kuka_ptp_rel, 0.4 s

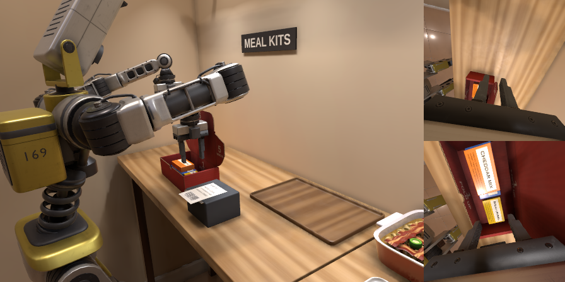R joints 103 15 -105 98 -79 77 2, 404 -7 967, 0 0 -100, 98 -20 0, 58. L joints 95 45 -77 79 95 -106 -66, 508 265 1081, -1 -8 -100, 98 -21 0, 24. Torso joints 422. Base. Camera -172 -828 1311, 60 75 -28, 76 -64 -7

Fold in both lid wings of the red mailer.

R: PTP_REL {A1 8.64, A2 -0.87, A3 6.36, A4 -2.51, A5 5.66, A6 8.56, A7 -0.79}
R: GRIP(26.6)
L: PTP_REL {A1 -1.79, A2 -2.29, A3 1.60, A4 -0.13, A5 1.98, A6 2.20, A7 2.57}
